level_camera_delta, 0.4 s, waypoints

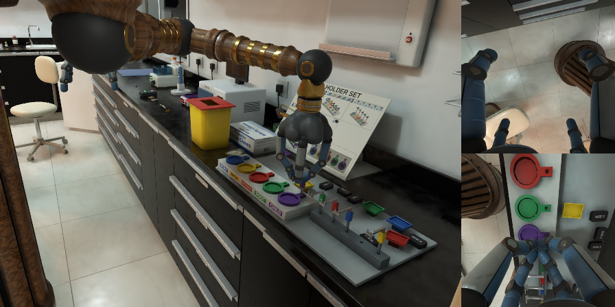R 196 393 798, -2 100 -1, 96 1 -27, 7, tips 0 -13 179, 13 -1 178, -1 13 178, -13 1 179. L -486 242 1184, 0 100 0, 90 0 -45, 195, tips 0 110 179, 110 0 179, 0 -110 179, -110 0 179. Base. Camera 506, 1 39 92, 100 -4 0

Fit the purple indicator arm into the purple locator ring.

R499500500500500500507t500495499i505501499m500505499r495500499 L500500500 B500500500
